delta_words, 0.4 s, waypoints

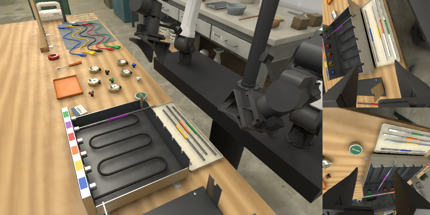R -20 384 785, -15 89 -43, 57 -28 -77, 75. L 185 375 471, -55 78 29, 84 50 23, 75. Camera 1363, 0 61 79, 100 1 0

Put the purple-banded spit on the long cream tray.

R left 37 down 20 near 135 cw 8 tipleft 4
